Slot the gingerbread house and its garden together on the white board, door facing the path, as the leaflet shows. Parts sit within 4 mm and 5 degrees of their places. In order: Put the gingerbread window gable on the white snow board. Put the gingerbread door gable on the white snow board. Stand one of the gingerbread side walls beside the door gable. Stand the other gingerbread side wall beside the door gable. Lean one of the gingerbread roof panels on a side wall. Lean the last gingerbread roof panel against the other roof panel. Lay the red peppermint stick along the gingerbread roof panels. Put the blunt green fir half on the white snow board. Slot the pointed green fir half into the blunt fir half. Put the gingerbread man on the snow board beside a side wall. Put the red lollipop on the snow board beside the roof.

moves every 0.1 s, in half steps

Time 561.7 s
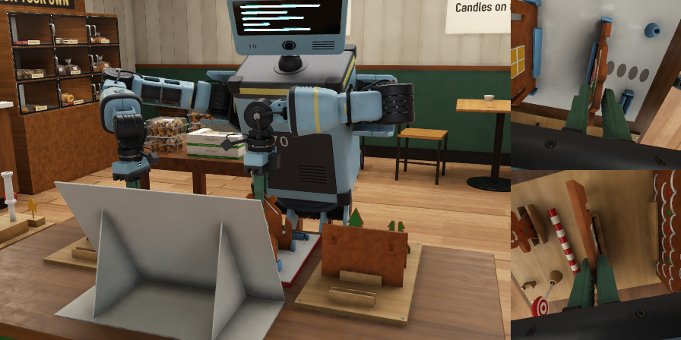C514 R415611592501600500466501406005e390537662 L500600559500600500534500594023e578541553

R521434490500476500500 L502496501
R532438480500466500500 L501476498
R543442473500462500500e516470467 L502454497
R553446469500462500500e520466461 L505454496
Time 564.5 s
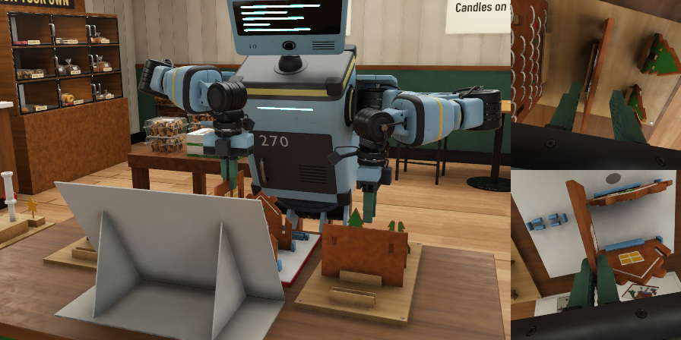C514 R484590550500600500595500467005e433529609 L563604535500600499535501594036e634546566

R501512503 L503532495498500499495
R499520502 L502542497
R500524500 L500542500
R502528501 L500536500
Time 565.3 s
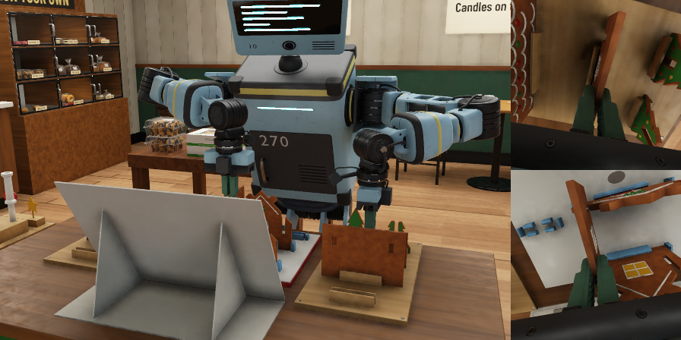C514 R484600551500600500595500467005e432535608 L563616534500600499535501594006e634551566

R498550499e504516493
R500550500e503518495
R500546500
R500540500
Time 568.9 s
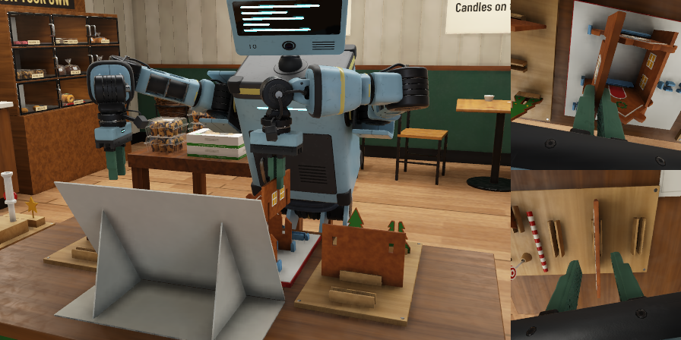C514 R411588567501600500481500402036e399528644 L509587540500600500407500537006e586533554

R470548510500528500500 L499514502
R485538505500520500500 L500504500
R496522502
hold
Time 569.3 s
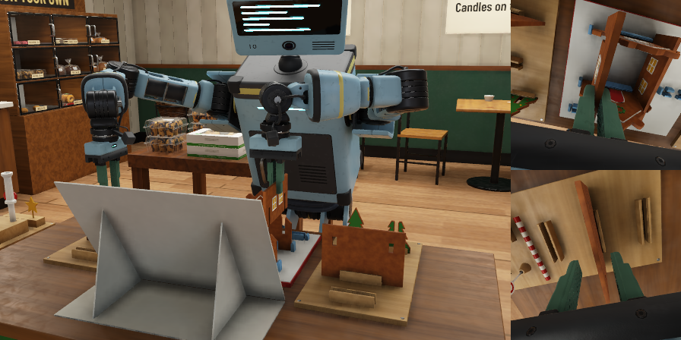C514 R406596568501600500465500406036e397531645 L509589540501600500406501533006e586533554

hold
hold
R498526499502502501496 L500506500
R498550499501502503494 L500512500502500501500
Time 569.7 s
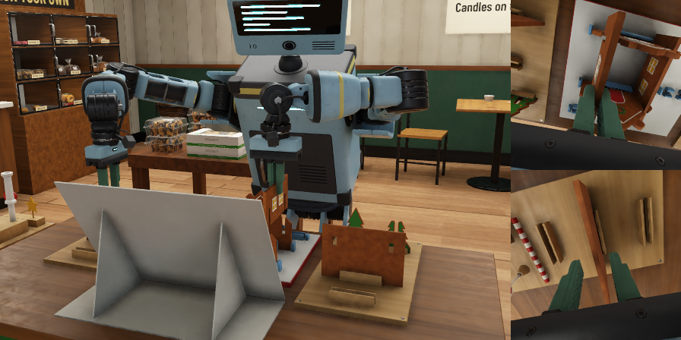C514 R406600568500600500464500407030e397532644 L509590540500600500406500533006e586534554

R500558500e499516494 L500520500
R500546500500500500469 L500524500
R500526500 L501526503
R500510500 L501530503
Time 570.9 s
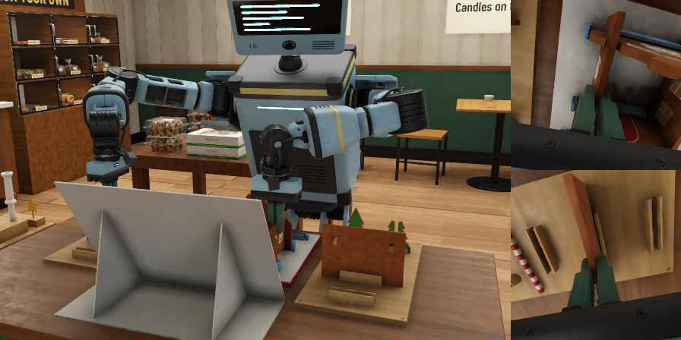C514 R406608568500600501464500407006e397535643 L509614540500600500406500533006e585545552

L500516500
hold
hold
R500476500 L500500500500500500518
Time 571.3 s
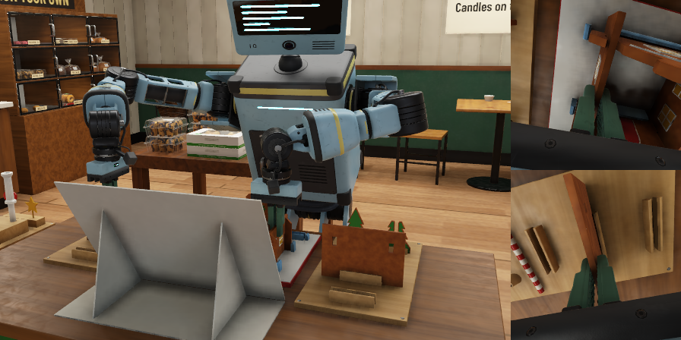C514 R406608568500600500465500407006e397535643 L509615540500600500406500533006e585546552

R503454499
R511448498499504497500
R524456496502512494500 L502496501
R547452490505520489500 L500476500
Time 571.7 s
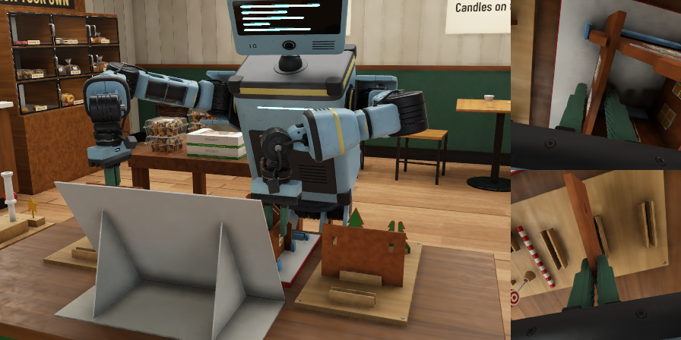C514 R409598568502600501461501408006e398532644 L509615540500600500406500533024e585546552

R569446485507526485500e522474473 L501454498
R583442482508530484500e528470468 L505450496499504502500
R588442480509532482500e529472469 L514458492497510505503
R591444480507532481500 L529462485497520508500
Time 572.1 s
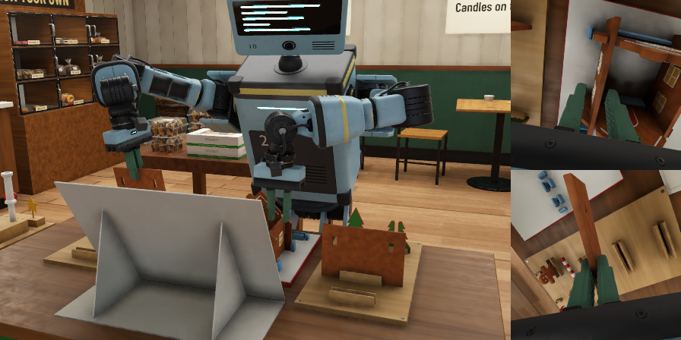C514 R428585564516599505440514421006e403526637 L511604539498600499408498538027e588542552

R592442478507532481500 L542456475495528511503e562478506
R593448476509532482500 L554458471494532513500
R594450475509532482500 L558458468493534515500
R595456473507532481500 L561462468493536515500
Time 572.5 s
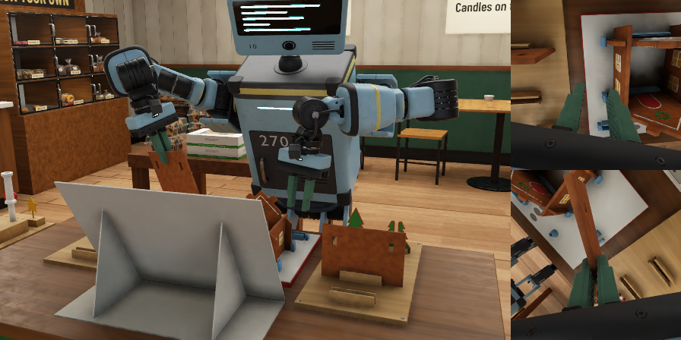C514 R448573558531595506426528439006e409522631 L523595532487599496420492560028e603539554

R596462471507532481500 L562462466494536513504
R599470471509532482500e535488470 L562464466492534512500
R601474472509532482500e537486471 L563466464491534514500
R604478471507534481500e537486471 L563470464493536515500
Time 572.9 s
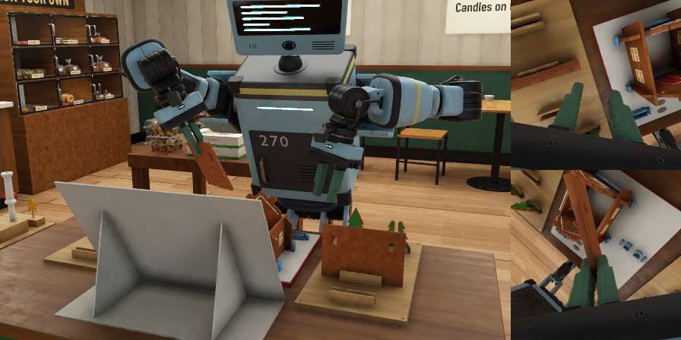C514 R470567552544590503418542461006e417520624 L537588525476597496440488579032e619540559

R603482473507534481500e534492472 L566478464494536513503
R603490473507532481500 L567484462494536513500
R601502472509532482500 L567490462494534513500
R598518472508532484500 L569496463493534515500
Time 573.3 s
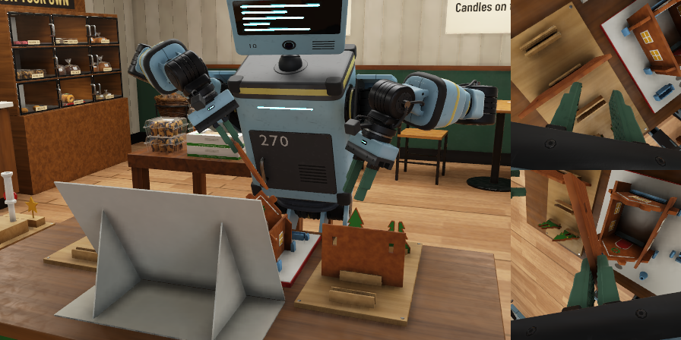C514 R493566546555583496417554485006e425519618 L551584517465594500464487593035e630543564

R593536474506532483500 L570500461491536514500
R581558478507532481500 L570508464492536512500e527512517
R561574482507534481500 L567510465494536513500e521510516
R534588488509532482500 L567516465493536515500
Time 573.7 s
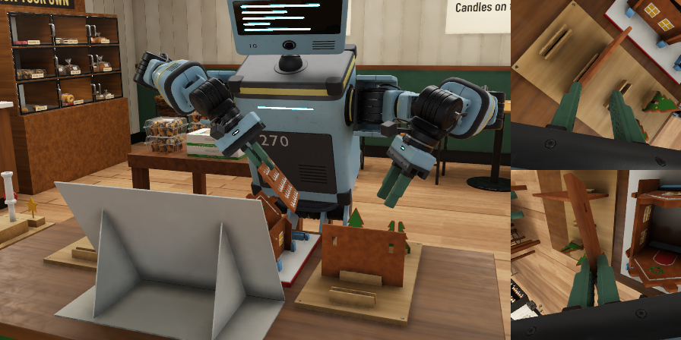C514 R509579542564576486425565508006e429524613 L567586509456589506492490599035e636547568

R509588496508530484500 L566522466491536514500
R488576504506524487500 L560536469492534512500
R479548508504518490500 L550544473494534513500
R482526505 L535556479494534513500
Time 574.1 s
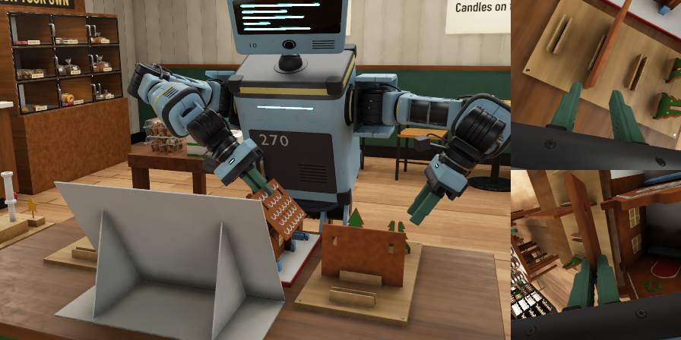C514 R507593543567571478433571523006e425531613 L579594502449585514518495598035e636551567

L519562486492532512500
R500500500500500500500 L500556496494526510500
L492540502496518507500
L491520504
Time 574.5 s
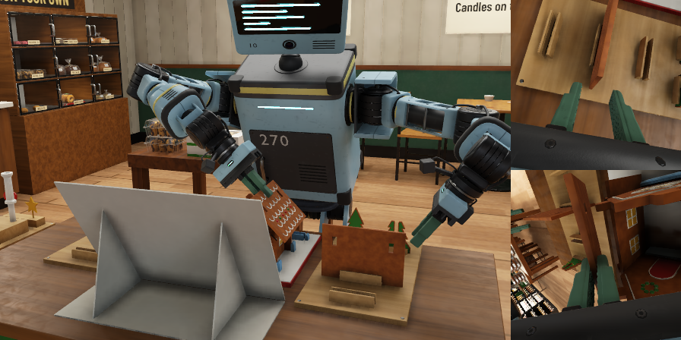C514 R507593543567571478433571523006e424532613 L579604502446582520535500594035e632557565

hold
L500500500500500500500
R500500500 L500500500
L497502501
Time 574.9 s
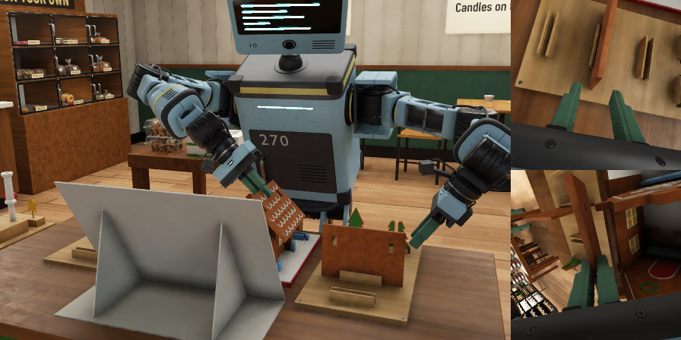C514 R506594543567571478433571523006e424532613 L579605502446582520535501594035e632557565

R499502502498502499500 L489514502
R497506505 L481526504500500500496e497504498
R494510506e498496503 L476534508e498506499
R490512505e496498502 L476534508
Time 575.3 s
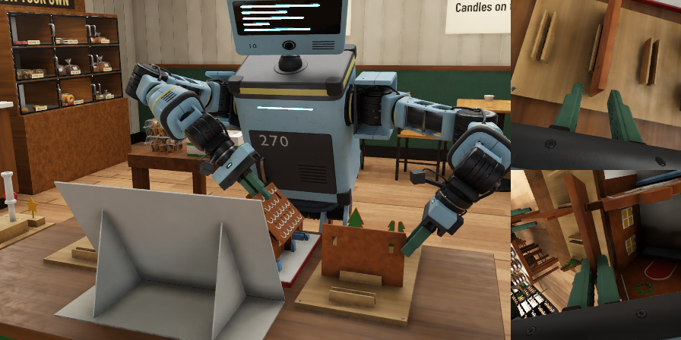C514 R506595544567570477434571523006e423532614 L575610503446582520535501594031e632559564

R489508502e493504503 L479530508
R488510504e491508504 L484524506499500502469
R488512504 L492514505
R488512504
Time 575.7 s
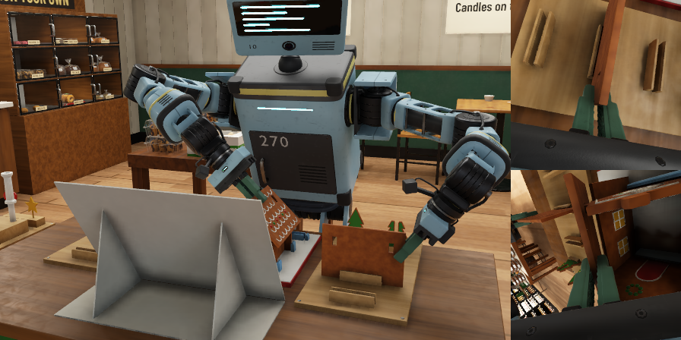C514 R503598544567570477434571523006e421533615 L572615504446582520535501594006e631561565

R494506501
hold
hold
R502502501500500500518 L498476499
L497454501502500501500
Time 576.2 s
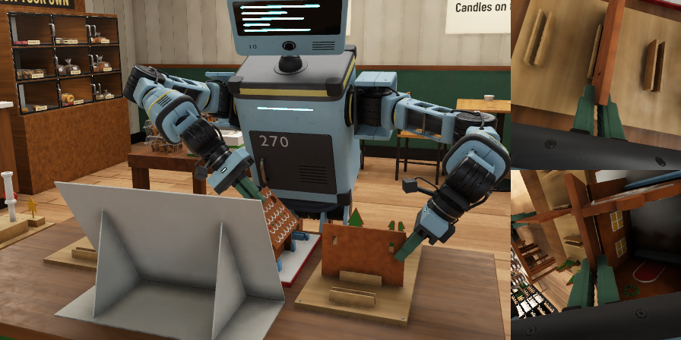C514 R503598544567570477434571523007e421533615 L572613504446582520535501594006e632560565

L491448504503496502500
R496498502 L482456510505490503500
R482482505 L464450520508482505500
R466466512 L446444532515476507500e517480511
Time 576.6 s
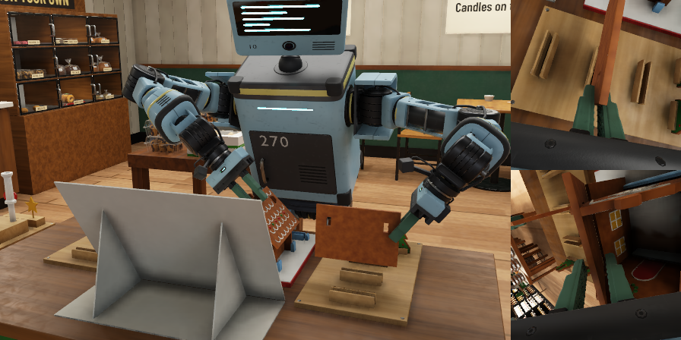C514 R501597545567570477434571523024e420533616 L567602506443580518528498596006e634557566

R462466516503506502500 L432440540516472508500e515478510
R462478519507512504500 L427440541516470508500e514482509
R454488528511520505503 L425442543518470509500e510486506
R441492536515526507504 L424444544518468509500e507486504
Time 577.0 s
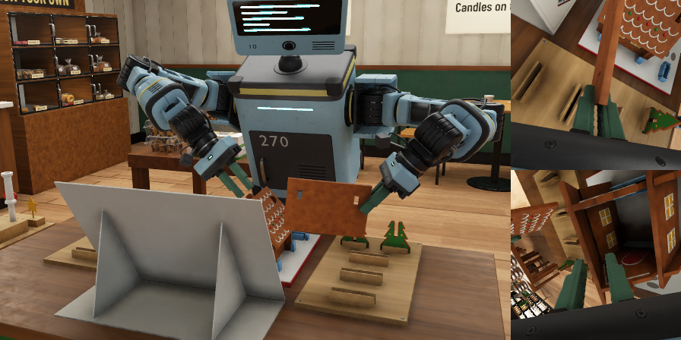C514 R492592549563573474434568533027e415525623 L552590515435575515507487599006e636553567

R435492542516530508500 L423444546517468511500e503484502
R433498545518532509500e484450551 L422448548517470511500e499484502
R432500547518532509500e478464553 L421456549518470509500
R432502547518532509503e476474553 L418464550518468509500
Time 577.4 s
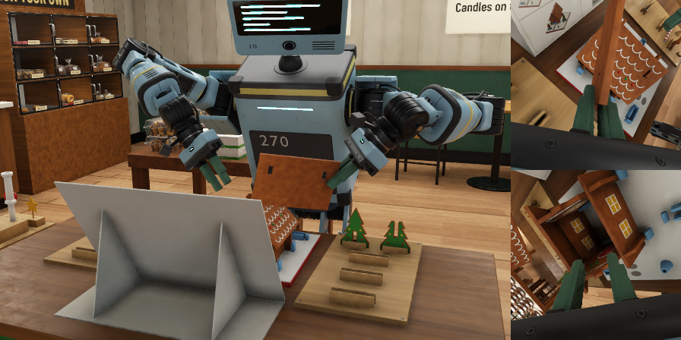C514 R477591559552580470441559555028e410515635 L535579525428569507485474595006e636549568

R432502547518532509500e476480553 L416470553518468509500
R431502549518532509500e474490552 L417476556518470509500
R431506549518534509500e474496552 L417480556516470508500
R432508547518534509504e473502549 L418482555516470508500
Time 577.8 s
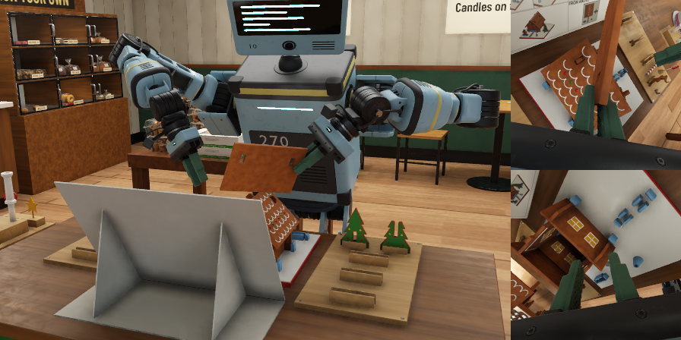C514 R462591569539587470454547576031e405512647 L517574537424565498464461585006e632545565

R434510548518532509500e473510547 L420484556518470509500
R435512546518530509500e473514547 L422486555517470511500
R438518546518530509500e473522542 L426498557516470508500e442484475
R441522548518530509500e473530539 L429504556516472508500e434508470
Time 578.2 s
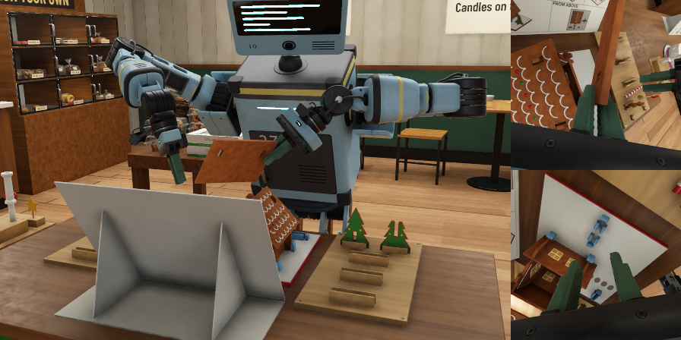C514 R448594580526593474471533590035e398516657 L500572549422561487449450570006e620538560

R443526549518532509500e473536539 L431518556516470508500e427522473
R440530550518532509500e473542539 L435534558516468508500e418530472
R440534550518532509500e474546538 L444548559518468509500
R442538551518532509500e476546537 L457562556518468509500
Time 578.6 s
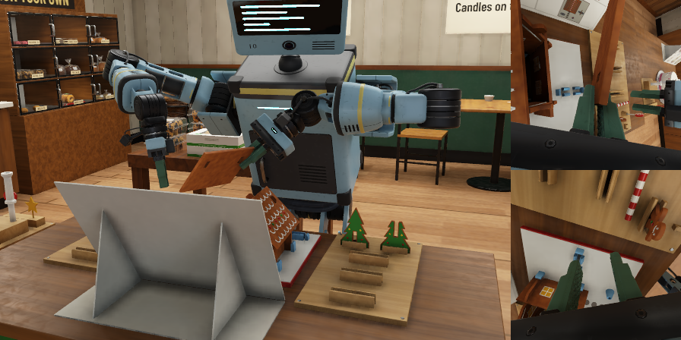C514 R437599589516597480489522597035e392525666 L487577560423560478439441553006e603545553

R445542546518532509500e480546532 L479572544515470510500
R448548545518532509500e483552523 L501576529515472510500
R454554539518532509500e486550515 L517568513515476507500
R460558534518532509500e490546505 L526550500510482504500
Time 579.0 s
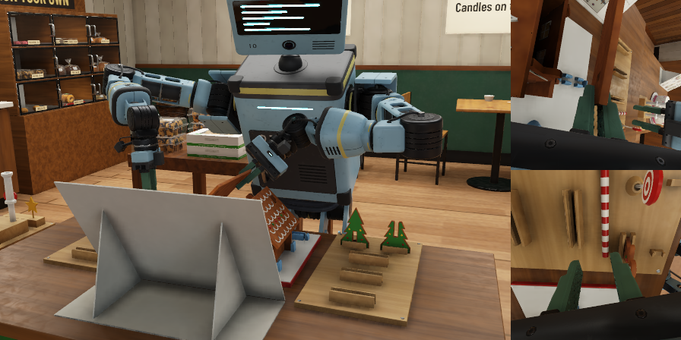C514 R424611600505600492515507599035e388535671 L484594568425558468434431529006e596561552

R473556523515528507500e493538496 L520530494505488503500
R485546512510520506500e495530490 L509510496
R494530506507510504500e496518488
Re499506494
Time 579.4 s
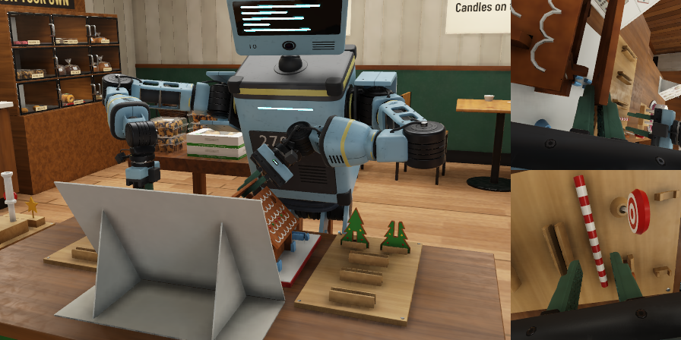C514 R420621603500600500530500595035e388542670 L487598568426558465433429523006e598565553

hold
hold
R514506490 L500504496498500499500
R525516483 L503510492
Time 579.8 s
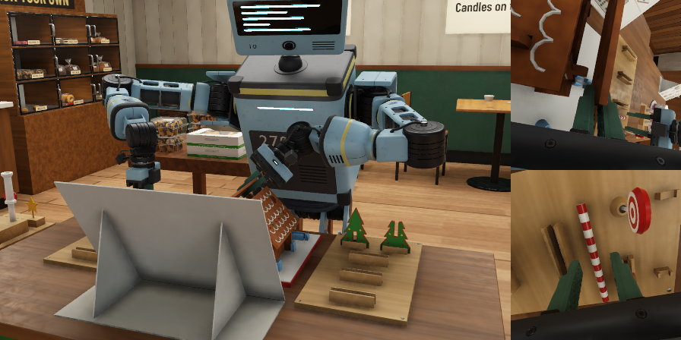C514 R421621602500600500530500595035e388542668 L487599568427558465433430524006e598565553

R520530487500502500500 L507512493
R508542495 L512512496
R500542500500500500500 L511510498
R500534500500500500465 L511510498
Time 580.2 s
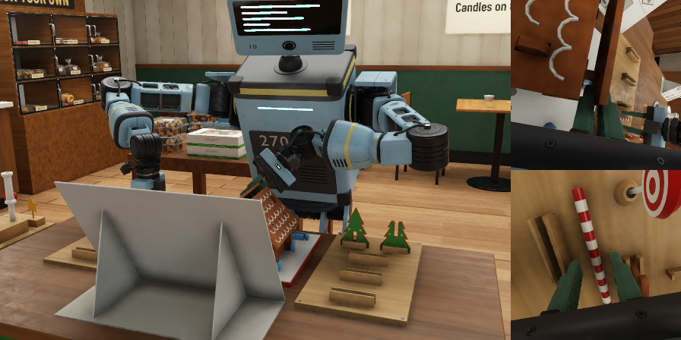C514 R424629601500600500531500595035e388545663 L489601566427558465433430524006e600566554

R500518500 L512512496
R500506500 L512514496
L506508499500500500500
hold
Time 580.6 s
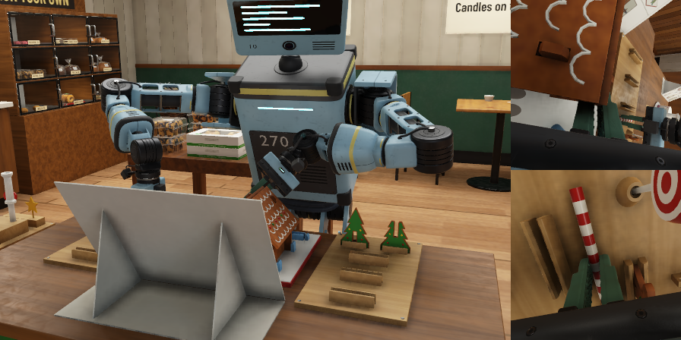C514 R424631601500600500531500595011e388546662 L491603566427558464433430524006e603568554

hold
hold
L500500500
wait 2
R500474500500498500500 L500500500500500500518
R504448498500492500500
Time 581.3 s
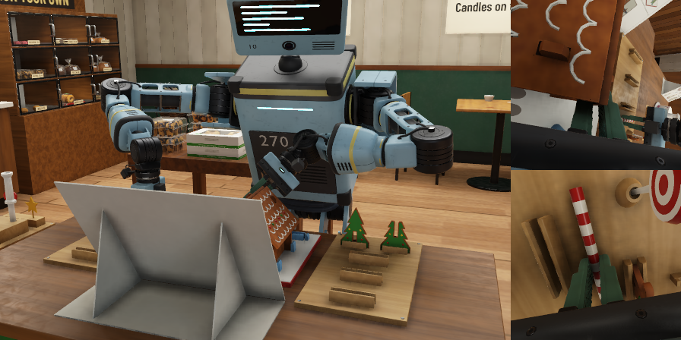C514 R424629601500600500531500595011e388545663 L491604566427558464433430524016e603568555

R516430489500482500500e503470499 L500500500
R529424481500472500500e506464483 L501500503
R543424470500466500500e514462466 L507500519
R553432465500464500500e518462457 L514502537
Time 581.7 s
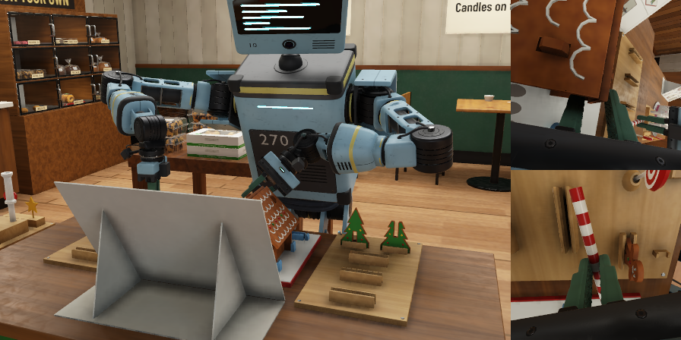C514 R428615598500600500516500599011e390538660 L492603566427558464433430524024e603568555

R557436463500464500500 L513508539499504497500e495506497
R560438462500464500500 L511516528499510494500
R561438456500464500500 L510532518495518490500
R564448455503464499500 L515556514492524486503
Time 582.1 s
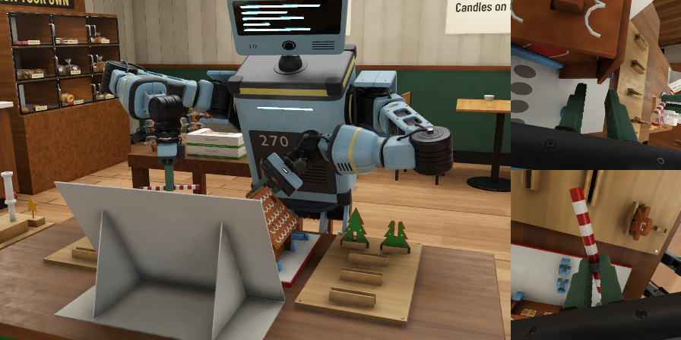C514 R442600588500600500485500599011e396530649 L495608574427561469432433530024e603569555

R565448454501464498500 L522558507492526486500
R565450454498466499500 L529554502494526484500e531484503
R565452454498466499500 L539538499492526486500e536468504
R566454452500464500500 L548520492494524487500
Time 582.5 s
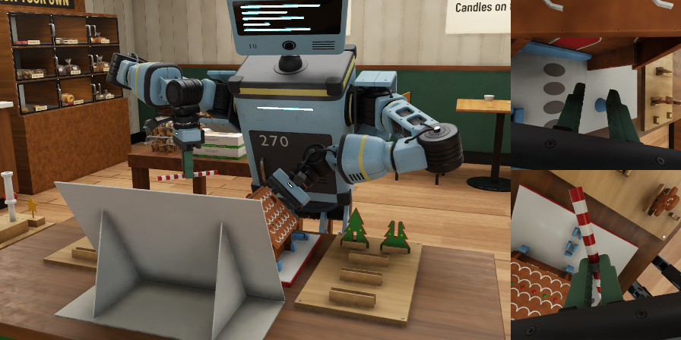C514 R456589578500600500459500591011e405524636 L501619575429567479433443547027e610566556

R568458449500464500500 L557502489494526484500
R569462447500466500500 L563486486492530483504
R568466446500466500500 L563476486490532482500
R568468446500464500500 L563470486491532480500e541402521
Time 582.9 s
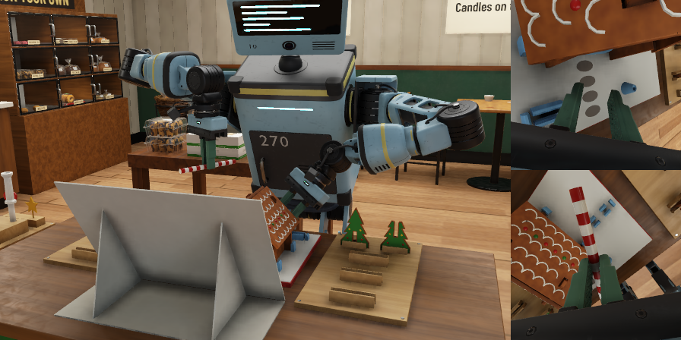C514 R471580567500600501437499577011e418522623 L514617572434574489438455564031e622552559

R569474444498464499500 L562466485491532480500e538408526
R571482444498464499500 L561464482490532482500e546438532
R573496442500466500500 L561464482490532482500
R570512442500466500500 L564464481491532480504e548482536
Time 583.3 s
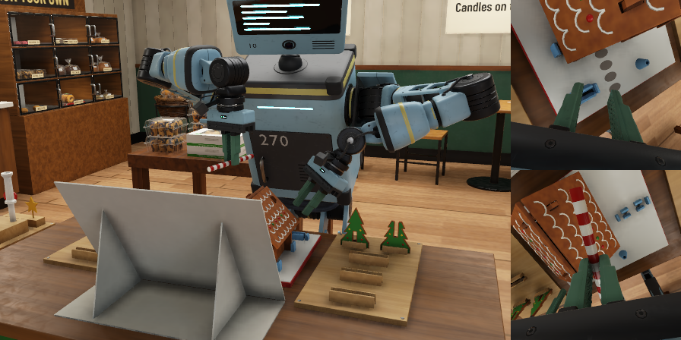C514 R485576556500600501420500560011e434522611 L526610568442581497449466579031e632537566

R559536452498466499500 L564464481490532479500
R545552462498468499500 L563464483491532480500
R527552477498476499500 L562464480491532480500
R512544489498482499500 L563468479490534479500
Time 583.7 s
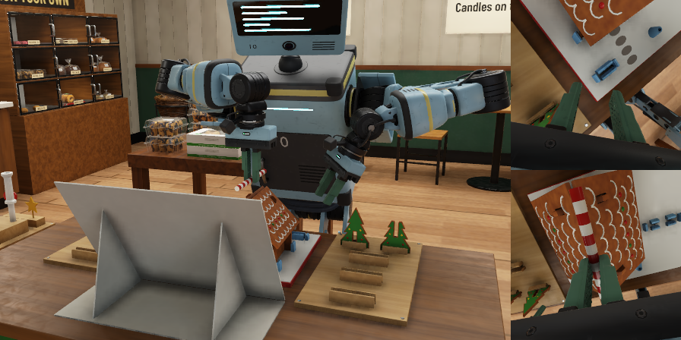C514 R497586546500600501407500537011e445530604 L541601564455589505467479592035e641536573

R504524498 L566470478490534479500
R502510501 L567472476490532479500
L571478474490532479500
L572484472490532479500
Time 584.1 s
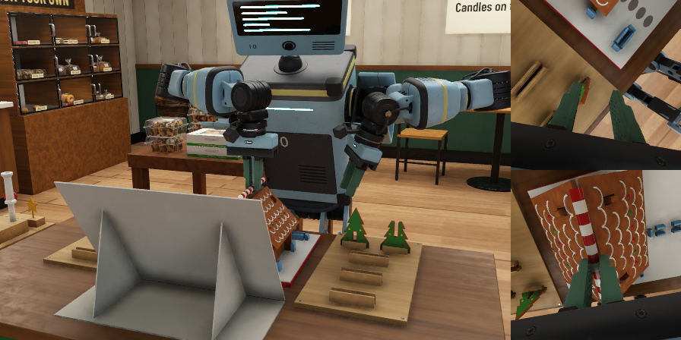C514 R498589546501600500406501533011e445531603 L556594559470595507489489599035e647536578

L573494471490532479500
L573502471490532479500
L573512471490532479500
L570524476491532480500
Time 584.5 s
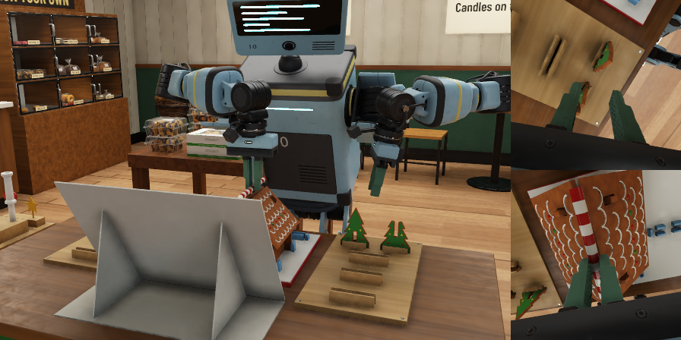C514 R498589546501600501406501533011e445531603 L571594553485599505512497599035e651539582

L560536484490530482500
L549544491490528482500
L529542495492522486500
L515536498495516490500
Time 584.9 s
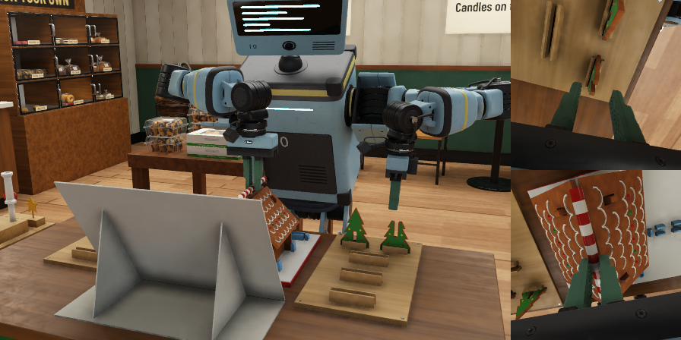C514 R498589546501600501406500533011e445531603 L581602551496600502530500595035e653543584

L506522499
hold
L500500500498500499500
hold
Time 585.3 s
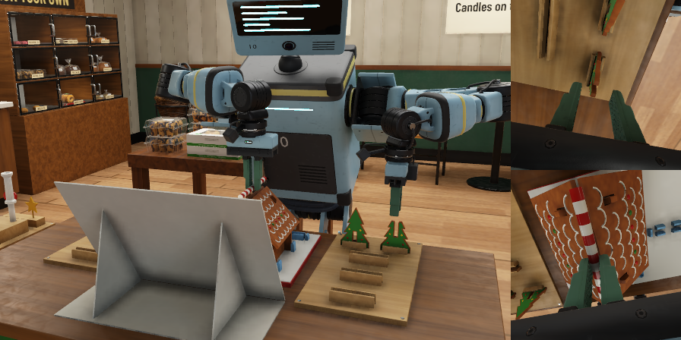C514 R498589546501600501406500533011e445531603 L583606551500600500535500594035e653544584

hold
R498502499499498502500 L504524498500500500497
R498506499498496503500 L505546496501502498496
R498510499 L504552498
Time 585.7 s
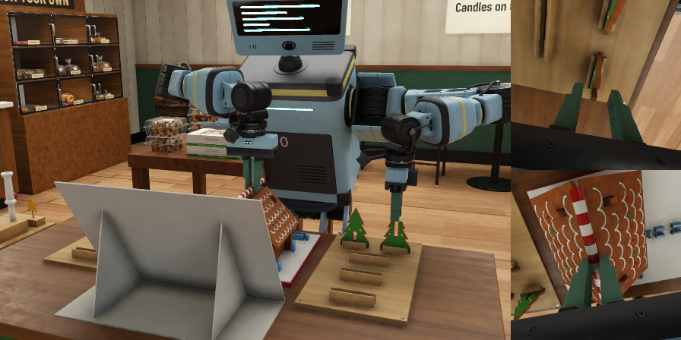C514 R497590546500600500405500532011e445531603 L583611550501600500536500593031e652545583

R500512500 L500542500498500499469
R500514500 L500524500
R500514500
hold
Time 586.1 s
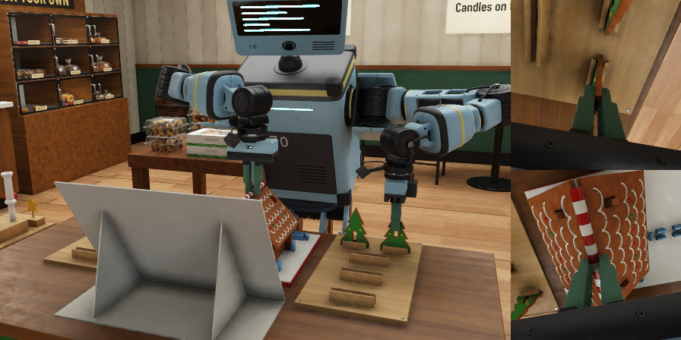C514 R497593546499600500405499532011e445533603 L583617550501600499536500593006e652546582

hold
hold
R500500500502500501517 L500480500
L498460499
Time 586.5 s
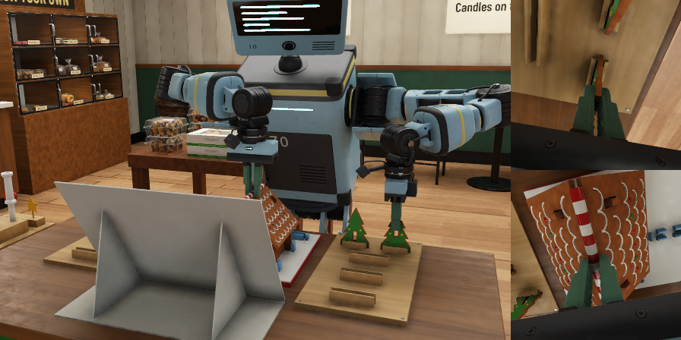C514 R497593546499600500405499532013e445533603 L583615550501600499536500593006e652546583

R500500500500500500500 L485452498
R500498500 L470456495
R500484500 L443454492e456460460
R496468502e498480506 L422452493
